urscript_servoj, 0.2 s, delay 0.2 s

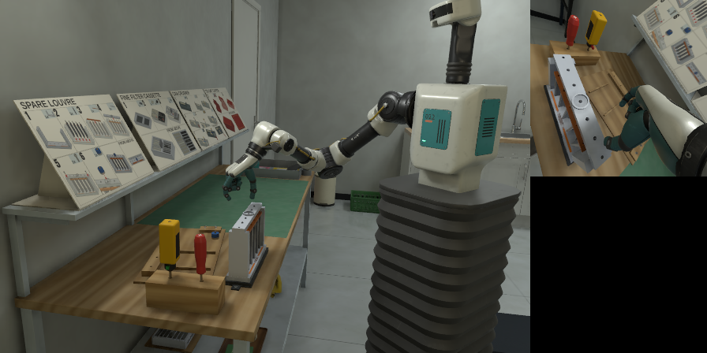R joints 9 47 115 36 -82 26, 464 -412 207, -2 1 -100, 99 -14 -2, 45, tips 16 4 124, 15 84 119, 6 44 75, -9 40 66, -21 39 59. Torso joints 446. Base. Camera 1118 667 580, -56 -80 -23, -82 57 2
servoj([0.1508, 0.8193, 2.0052, 0.6365, -1.4383, 0.4466])
rq_move(137)
set_thumb([0.016, 0.004, 0.124])
set_index([0.015, 0.084, 0.119])
set_middle([0.006, 0.044, 0.075])
set_ring([-0.009, 0.040, 0.066])
set_little([-0.021, 0.039, 0.059])
set_torso([0.446])
set_base([0.000, 0.000, 0.0000])

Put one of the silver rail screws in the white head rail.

servoj([0.0325, 1.0044, 1.7609, 0.8413, -1.1017, 0.3063])
rq_move(205)
set_thumb([0.017, 0.023, 0.106])
set_index([0.017, 0.065, 0.108])
set_middle([0.007, 0.043, 0.075])
set_base([0.000, 0.000, 0.0001])
